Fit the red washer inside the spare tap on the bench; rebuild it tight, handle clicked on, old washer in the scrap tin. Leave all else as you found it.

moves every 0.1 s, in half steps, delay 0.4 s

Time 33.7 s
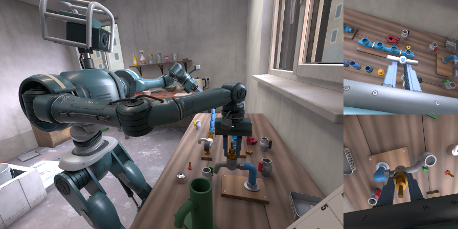C517 R546576372500600499405500531027e476526346 L543540454569571483476500403016e490522533

R500500500501390504500
R500500500501390504500
R498500500501390504500
R498500500499390504500
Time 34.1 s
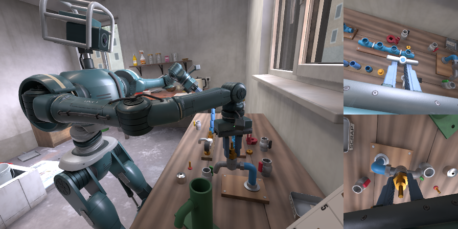C517 R546576372501600499404500471027e476526345 L543541454569571483476500403016e490523533

R498500500499390504500
R498500500499392504500
R498500500499392504500
R498500500499390504500
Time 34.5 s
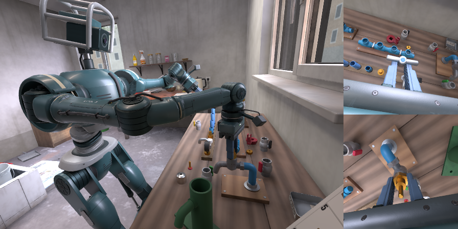C517 R546576372501600500455501411027e476525345 L543540454569571483476500403016e490523533

R498500500499390504500
R498500500498390502500
R498500500498390502500
R498500500498390502500
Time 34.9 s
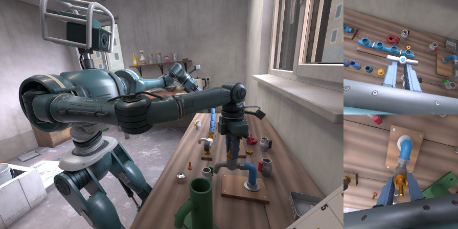C517 R546576372501600501542500409027e476524345 L543540454569571483476500403016e490523533

R498500500498390502500
R498500500498390502500
R500500498497390503500
R500500498497390503500
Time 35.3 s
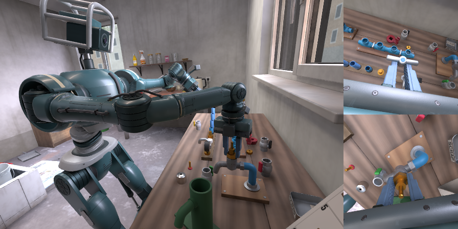C517 R546576372501600501591500458027e476523345 L543540454569571483476500403016e490523533

R500500498498390502500
R500500498498390502500
R500500498498390502500
R500500498498390502500
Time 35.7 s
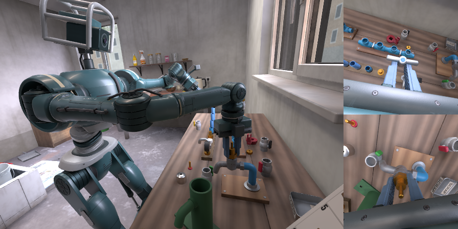C517 R546576372501600501593499537027e476523345 L543540454569571483476500403016e490523533

R500500498497390503500
R500500500497398503500
R500500500497436503500
R500500500498476500500
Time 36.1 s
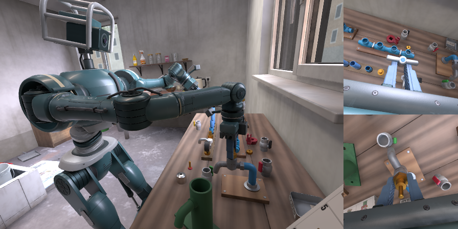C517 R546576372501600501538499593027e476522344 L543540454569571483476500403016e490523533

R500500500498496500500
hold
R500500500498500500513
hold
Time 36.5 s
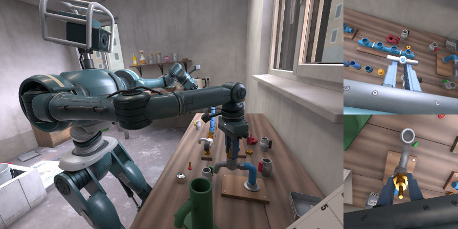C517 R546576372500600501480499598027e476522344 L543540454569571483476500403016e490523533

hold
hold
R500500500498508500500
R500500500500544500500
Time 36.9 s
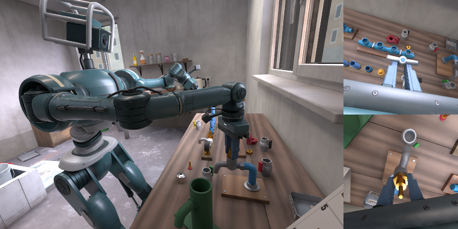C517 R546576372500600500480500598037e476522344 L543540454569571483476500403016e490523533

R500500500500584500500e501510504
R500500500500606498500
R500500500500610498500
R502498500500610498500
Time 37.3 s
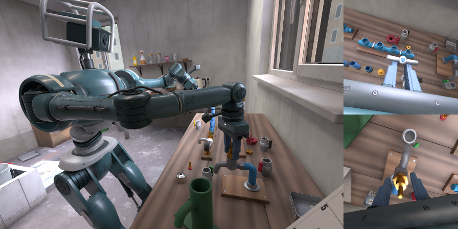C517 R546576372500600499485501599040e476521345 L543540454569571483476500403016e490523533

R500500500500610498500
R500500502500610498500
R500500500500610498500
R500500500500610500500
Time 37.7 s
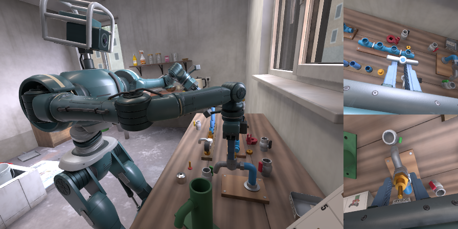C517 R546576372500600500558500582040e476523345 L543540454569571483476500403016e490523533

R500500500500610500500
R502500500500610498500
R502500500500608498500
R500500498500608498500
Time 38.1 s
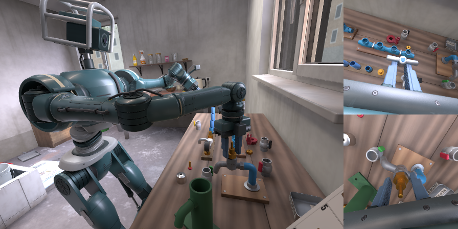C517 R546576372500600500599500515040e476523345 L543540454569571483476500403016e490523533

R500502498500610498500
R500502500500610498500
R500500500500610500500
R500498500500610500500
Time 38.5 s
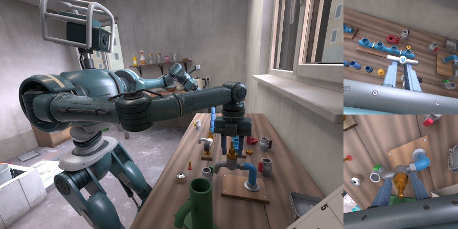C517 R546575372500600500573500432040e476524346 L543540454569571483476500403016e490523533

R500500500500610498500
R500500500498610498500
R500500498498610498500
R498500500500610498500
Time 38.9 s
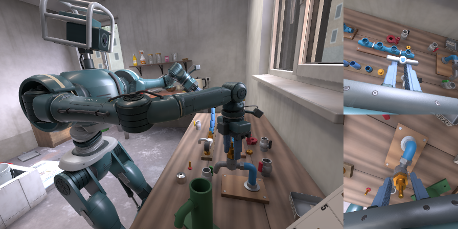C517 R546576372500600500511500401040e476524346 L543540454569571483476500403016e490523533

R498500500500610498500e498514500
R500500500500610498500
R500502500500608500500
R500500500500608498500
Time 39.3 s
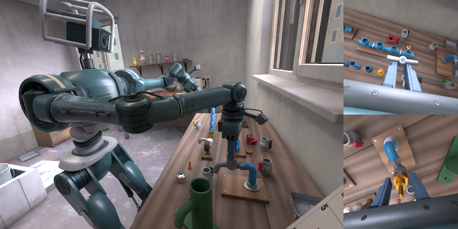C517 R546576372500600499436499423040e476525346 L543540454569571483476500403016e490523533

R498500500500602498500
R498500500500566500500
R500500500500526500500
hold
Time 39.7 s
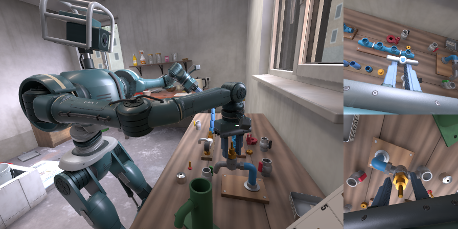C517 R546576372500600500400500493040e476527346 L543540454569571483476500403016e490523533

hold
R500500498500498500460
hold
R500500500
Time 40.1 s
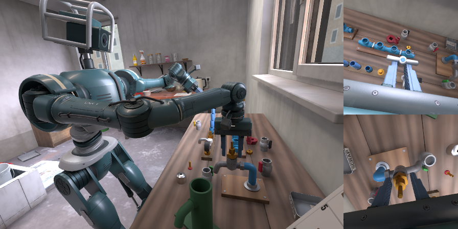C517 R546576372500600500405500532040e476527346 L543540454569571483476500403016e490523533

hold
R498500500500494500500
R500500500500456502500
R500500500500414502500
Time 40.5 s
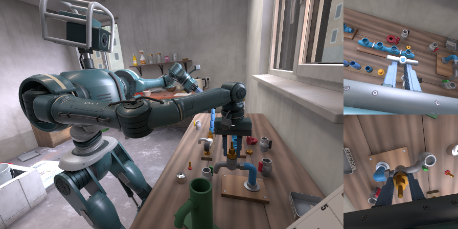C517 R546576372500600500405500531028e476527346 L543540454569571483476500403016e490523533

R500498500500394502500
R500498500501392504500
R500498500501390504500
R498498500499390504500
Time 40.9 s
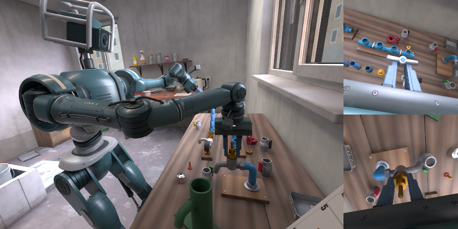C517 R546576372500600500401500510027e476527346 L543540454569571483476500403016e490523533

R498498500499390504500
R498498500499390504500
R498498500499390504500
R498496500498390502500
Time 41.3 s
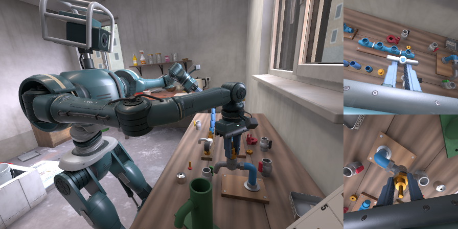C517 R546576372501600500423501436027e476526345 L543540454569571483476500403016e490523533

R498496500498390502500
R498496500498390502500
R498496500498390502500
R498496500497390503500
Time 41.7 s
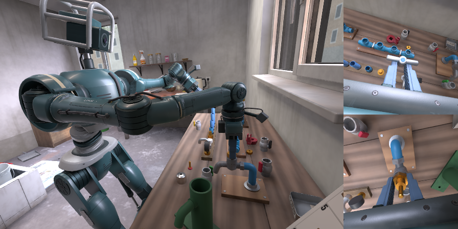C517 R546576372501600501493501400027e476525345 L543540454569571483476500403016e490523533

R498496500497390503500
R498496500498390502500
R498494498498390502500
R500494498498392502500
